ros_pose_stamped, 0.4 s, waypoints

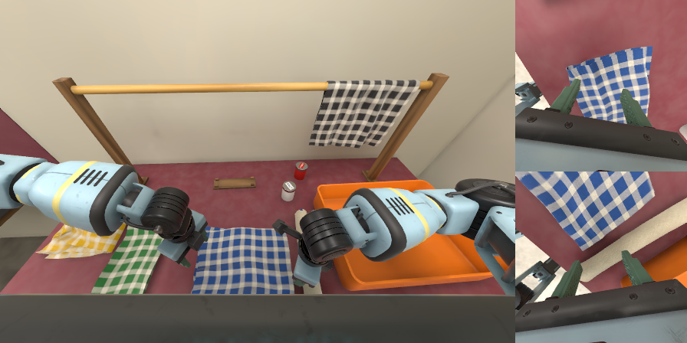R 263 -116 928, 4 0 -100, 92 -40 4, 67. L 306 177 927, 1 -1 -100, 91 -42 1, 67. Base. Head 0 45. Camera 117 0 1429, 71 0 -70, 0 -100 0
right_pose: {position: {x: 0.2632, y: -0.1165, z: 0.9284}, orientation: {x: 0.835, y: 0.549, z: 0.020, w: 0.010}}
right_gripper: {position: 0.0670}
left_pose: {position: {x: 0.3056, y: 0.1771, z: 0.9268}, orientation: {x: 0.842, y: 0.540, z: -0.001, w: 0.006}}
left_gripper: {position: 0.0670}
base: {forward: 0.0000, left: 0.0000, turn_left: 0.000}
head: {pan: 0.001, tilt: 0.782}

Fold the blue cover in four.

right_pose: {position: {x: 0.2753, y: -0.1366, z: 0.9450}, orientation: {x: 0.902, y: 0.431, z: -0.002, w: -0.004}}
right_gripper: {position: 0.0756}
left_pose: {position: {x: 0.3548, y: 0.1887, z: 0.9437}, orientation: {x: 0.907, y: 0.422, z: -0.005, w: 0.000}}
left_gripper: {position: 0.0757}
base: {forward: -0.0001, left: 0.0000, turn_left: 0.000}
